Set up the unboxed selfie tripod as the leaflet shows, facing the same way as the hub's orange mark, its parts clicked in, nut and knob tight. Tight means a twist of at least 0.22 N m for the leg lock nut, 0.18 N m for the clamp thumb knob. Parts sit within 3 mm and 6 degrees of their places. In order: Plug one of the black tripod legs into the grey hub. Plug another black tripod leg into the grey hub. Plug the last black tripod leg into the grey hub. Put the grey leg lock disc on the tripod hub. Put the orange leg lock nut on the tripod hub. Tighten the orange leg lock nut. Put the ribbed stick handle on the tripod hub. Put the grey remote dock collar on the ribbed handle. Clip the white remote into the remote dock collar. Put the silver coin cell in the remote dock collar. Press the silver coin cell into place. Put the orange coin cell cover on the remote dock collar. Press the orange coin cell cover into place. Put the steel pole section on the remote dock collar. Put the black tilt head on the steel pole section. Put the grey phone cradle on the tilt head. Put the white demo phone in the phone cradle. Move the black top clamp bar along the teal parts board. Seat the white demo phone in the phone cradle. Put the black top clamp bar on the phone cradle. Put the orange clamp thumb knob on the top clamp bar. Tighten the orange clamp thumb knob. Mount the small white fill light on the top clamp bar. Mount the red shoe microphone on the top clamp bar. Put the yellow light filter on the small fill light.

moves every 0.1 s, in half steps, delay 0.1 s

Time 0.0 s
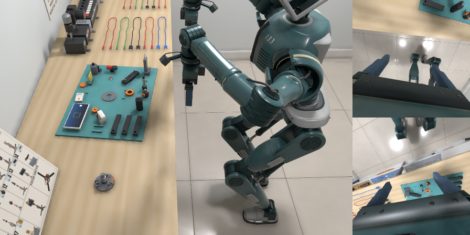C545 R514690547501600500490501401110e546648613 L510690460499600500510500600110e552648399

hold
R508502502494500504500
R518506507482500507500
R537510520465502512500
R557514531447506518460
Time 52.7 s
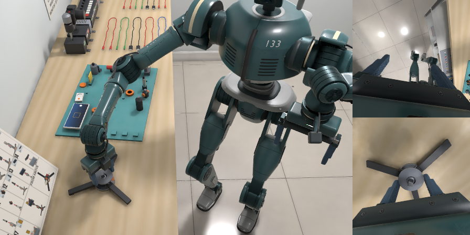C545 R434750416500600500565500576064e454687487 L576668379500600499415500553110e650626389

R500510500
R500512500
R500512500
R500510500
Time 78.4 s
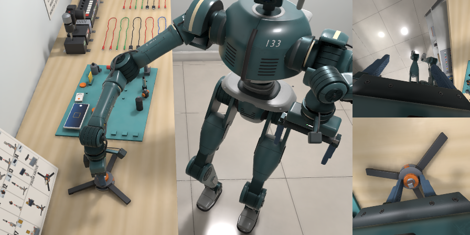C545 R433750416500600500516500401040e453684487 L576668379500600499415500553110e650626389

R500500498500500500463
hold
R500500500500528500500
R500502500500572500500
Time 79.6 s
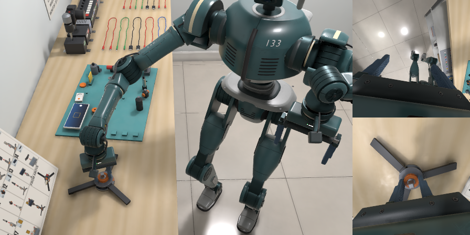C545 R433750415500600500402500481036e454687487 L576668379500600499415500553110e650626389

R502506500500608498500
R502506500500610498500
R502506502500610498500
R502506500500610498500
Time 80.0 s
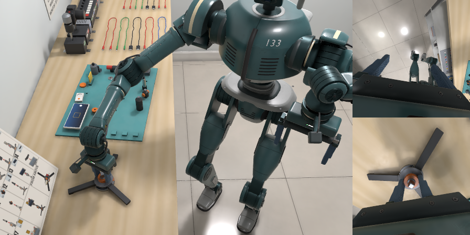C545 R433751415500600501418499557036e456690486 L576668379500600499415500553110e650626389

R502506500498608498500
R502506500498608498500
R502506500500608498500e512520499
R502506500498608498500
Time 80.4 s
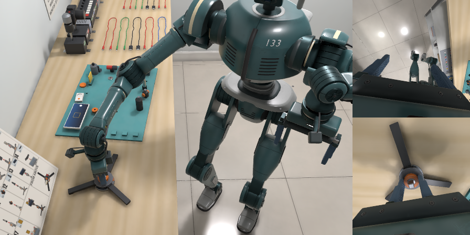C545 R433751416500600501484499599036e457692486 L576668379500600499415500553110e650626389

R502506500498610498500
R502506500498608498500
R502506500498608500500
R502506500500610500500
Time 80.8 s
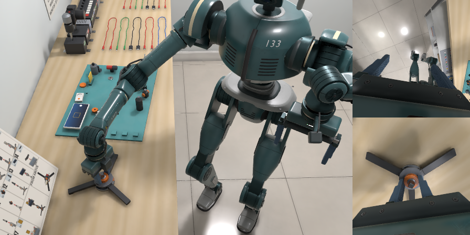C545 R433751416500600501559499580036e459695485 L576668379500600499415500553110e650626389

R502506500500610500500
R502506500498608500500e518520495
R500506500500578500500
R500506500500536500500
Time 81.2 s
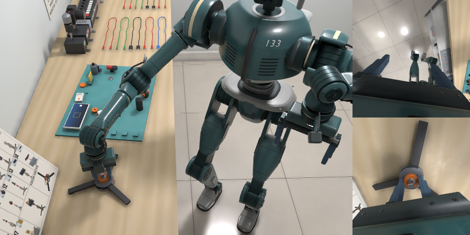C545 R433751416500600501599500515036e462698484 L576668379500600499415500553110e650626389

R500506500500510500500
hold
R500500500
hold
hold
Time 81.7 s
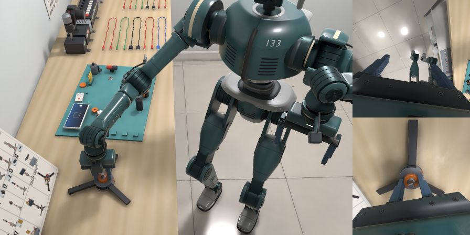C545 R433751416500600501600500506036e463699484 L576668379500600499415500553110e650626389

hold
hold
R500500500500500500510
R500500500500500500509
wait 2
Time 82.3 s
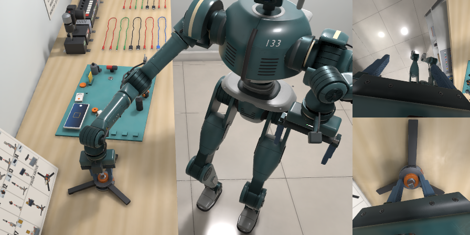C545 R433751416500600500600500506045e463699484 L576668379500600499415500553110e650626389

R500502500500480500500
R500502500500438500500
R500500500500404500500
R500498500500392500500
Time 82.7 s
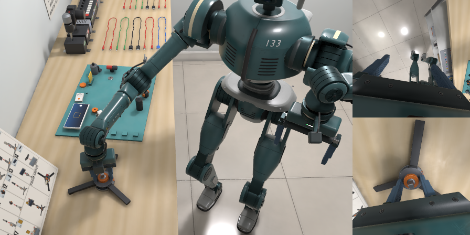C545 R433751416500600501597499526045e462698484 L576668379500600499415500553110e650626389

R500498500500392500500
R500500500498392500500
R500500498498392500500
R500500500500392500500
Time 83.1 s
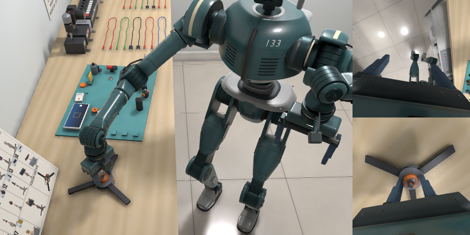C545 R433751416500600500549499587045e459695486 L576668379500600499415500553110e650626389

R500500500500392500500
R500498500500392500500
R500500500500392500500e496494504
R500500500498392500500
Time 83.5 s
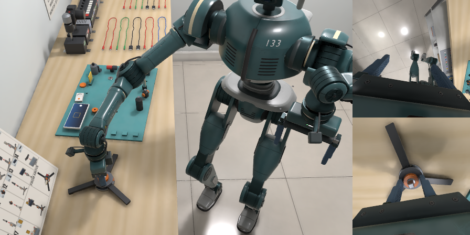C545 R433751416501600501472499596045e457691486 L576668379500600499415500553110e650626389

R500500500498390500500
R500498500500392502500
R500500500500392502500
R500500498500392500500
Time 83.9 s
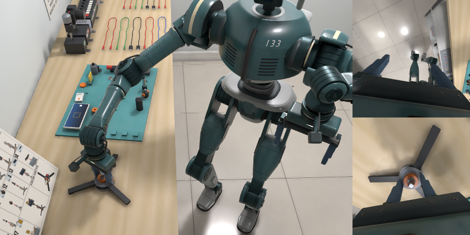C545 R433751416500600501411500546045e456690487 L576668379500600499415500553110e650626389

R500500500500390500500
R500500500500392500500
R500500500500392500500
R500500500500392500500
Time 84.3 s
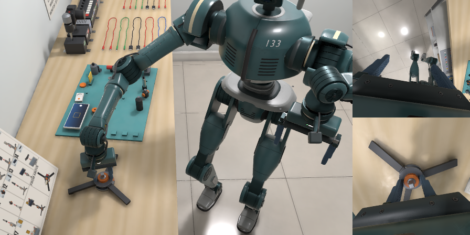C545 R433751416500600500405500469045e454687487 L576668379500600499415500553110e650626389

R500500500500392500500
R500498500500392500500
R500500500500392500500e500498500
R500500500500394500500
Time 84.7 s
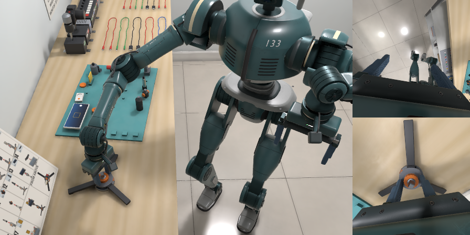C545 R433751416500600500457500410045e453685487 L576668379500600499415500553110e650626389

R500502500500412500500
R500500500500454500500
R500500500500488500500
hold
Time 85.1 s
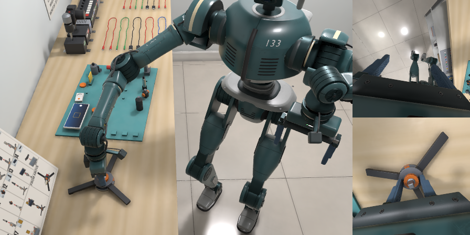C545 R433751416500600500515500401045e453684487 L576668379500600499415500553110e650626389

R500500500500500500460
R500500500500500500460
R500500500500500500460
R500500500500500500490
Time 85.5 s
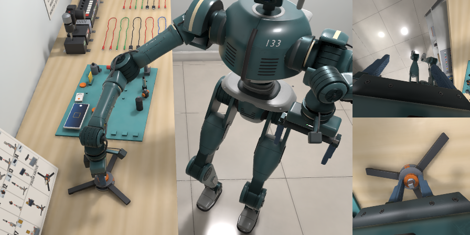C545 R433751416500600500515500401037e453684487 L576668379500600499415500553110e650626389

R500500500500500500490
R500500500500500500490
R500500500500520500500
R500502500500564500500
R500502500500598500500
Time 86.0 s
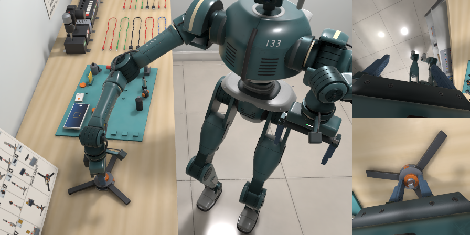C545 R433751416500600500495500400036e453685487 L576668379500600499415500553110e650626389

R500504500500608500500
R500504500500610500500
R500504500500612498500
R500504500500612498500
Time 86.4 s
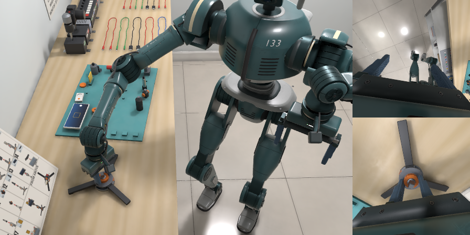C545 R433751415500600500424500435036e454686487 L576668379500600499415500553110e650626389

R500504500500610500500
R500504500500610500500
R500504500500610498500e510518498
R500504500500610498500
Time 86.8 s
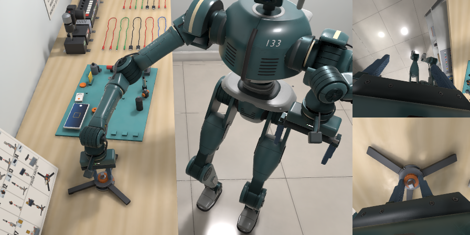C545 R433751415500600500400500500036e454687487 L576668379500600499415500553110e650626389

R502506500500610498500
R502506502500612498500
R502506502500610498500
R502506502500608498500
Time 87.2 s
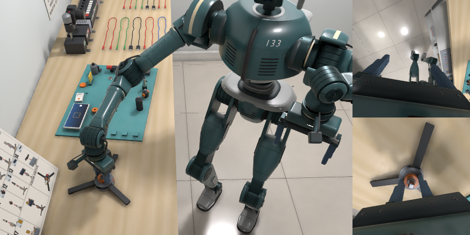C545 R433751415500600500439499579036e456691486 L576668379500600499415500553110e650626389

R502506500500610498500
R502506500500612498500
R502506500500610498500
R502506500498588498500
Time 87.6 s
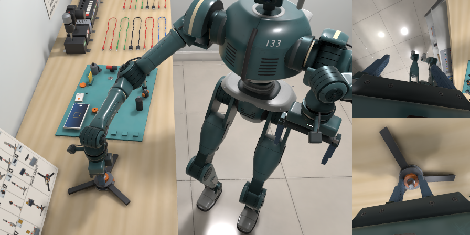C545 R433751415500600501505499600036e458693486 L576668379500600499415500553110e650626389

R502504500498548498500
hold
hold
R502506500500500500500
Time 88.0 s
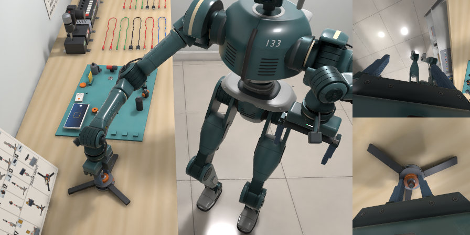C545 R433751416500600501536499593036e459694486 L576668379500600499415500553110e650626389

R502510500500506500500
R502514500500514500500
R502516500500520500500
R502518500500522498500
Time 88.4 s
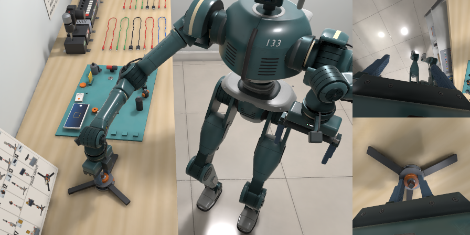C545 R433751416500600501543500590036e459694485 L576668379500600499415500553110e650626389

R502518500500520498500
R502518502500520500500
R502520502500520500500
R502518502500522498500
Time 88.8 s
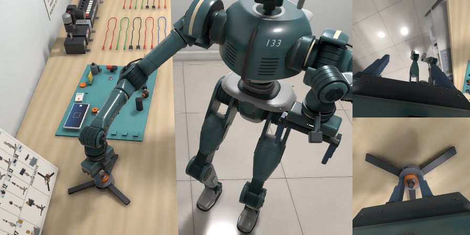C545 R433751415500600500556500583036e459694485 L576668379500600499415500553110e650626389

R502520500500522498500
R502520500500522498500
R502520500500520500500
R502520502502522500500
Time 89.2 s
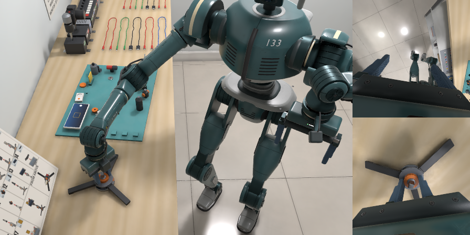C545 R433751415500600500569500572036e460695485 L576668379500600499415500553110e650626389

R500520502502522498500
R500518502500522498500
R502518500500516498500
R502518500500512500500
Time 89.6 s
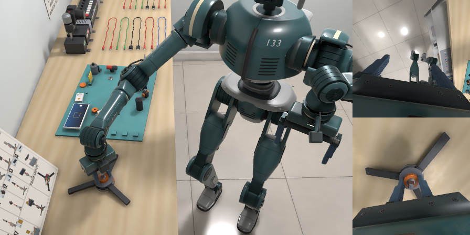C545 R433751415500600500579500562036e460695485 L576668379500600499415500553110e650626389

R502520500500510500500
R500518502502508498500
R500518502502508498500
R502518502500508500500
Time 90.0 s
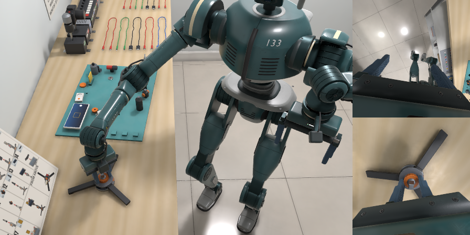C545 R433751415500600500582500557036e460696485 L576668379500600499415500553110e650626389

R502520500500508500500
R500518502500508498500
R500520502502508498500
R498502498500500500500
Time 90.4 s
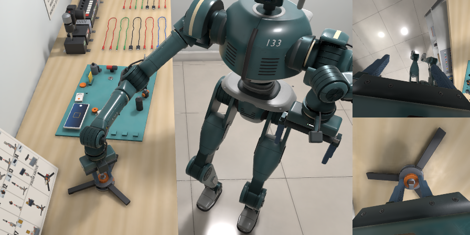C545 R433751415500600500585500553036e460696485 L576668379500600499415500553110e650626389

hold
hold
hold
hold
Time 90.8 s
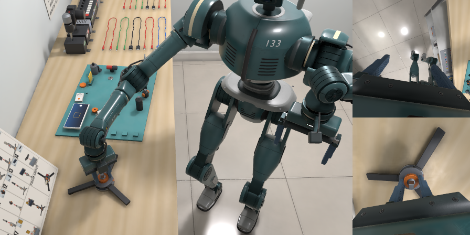C545 R433751415500600500585500552036e460696485 L576668379500600499415500553110e650626389

R500502500500498500513
hold
hold
hold
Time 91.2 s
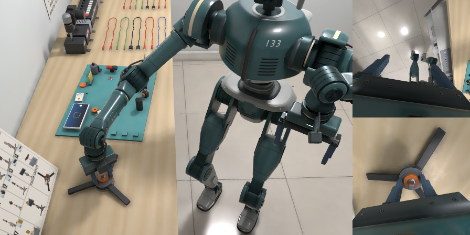C545 R433751415500600500585500553049e460696485 L576668379500600499415500553110e650626389

hold
R500492500
R500482500
R500464506500498500500
R503452514500494500495
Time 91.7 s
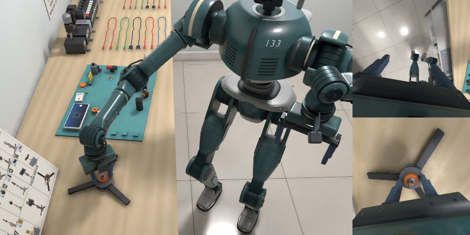C545 R433750415500600500585500553049e460695485 L576668379500600499415500553110e650626389

R510454543500488500500
R519464575500480500500
R525474609500472500500
R530484630500466498500
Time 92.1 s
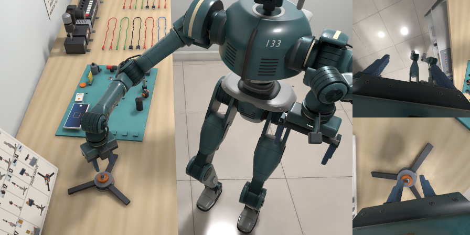C545 R435740424500600500580500560044e456695496 L576668379500600499415500553110e650626389

R534488638500462498500
R534488638500462498500
R534490638502462498500
R532490636502464500500
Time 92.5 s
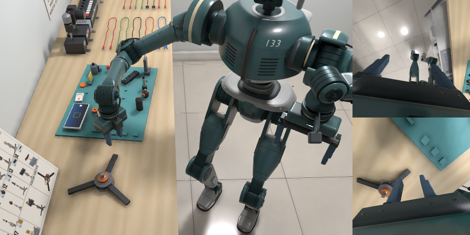C545 R442737452500600499561501579044e452690526 L576668379500600499415500553110e650626389

R529490617500468500500
R526490595500472498500
R522492579500476498500
R522492581502476498500e510316508
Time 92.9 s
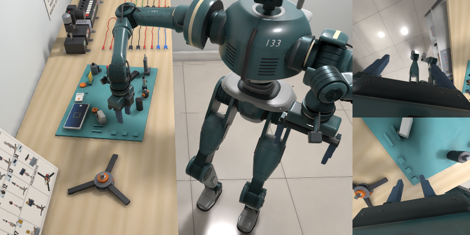C545 R448735477499600500541501591044e451663550 L576668379500600499415500553110e650626389

R526490597502472498500e530328499
R527490611500470498500
R525496605500472500500
R520504585500476500500
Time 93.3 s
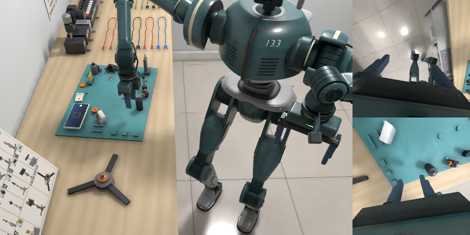C545 R453733497500600500521500598044e456626551 L576668379500600499415501553110e650626389

R514512555500484498500
R507514526
R502510510
hold
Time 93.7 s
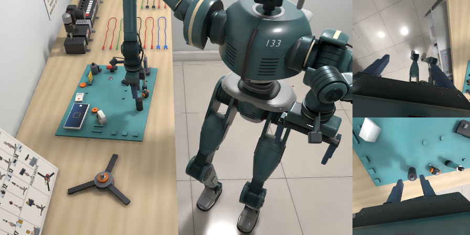C545 R456735510501600500510500600044e461617551 L576668379500600499415500553110e650626389

R500502500
hold
hold
hold
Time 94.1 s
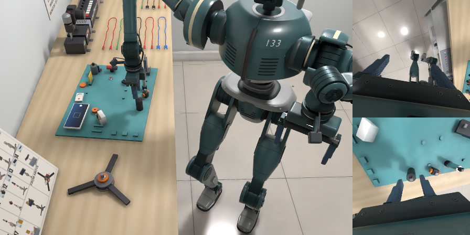C545 R456735510501600500510500600044e461618551 L576668379500600499415500553110e650626389

R502510498
R504520498500500502500
R506534498502500502500
R510544496
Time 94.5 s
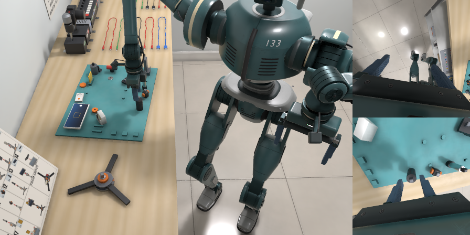C545 R457738510500600500510500600044e459620551 L576668379500600499415500553110e650626389

R508544496
R506536498502500502500
R502524500
R500516500500500500500
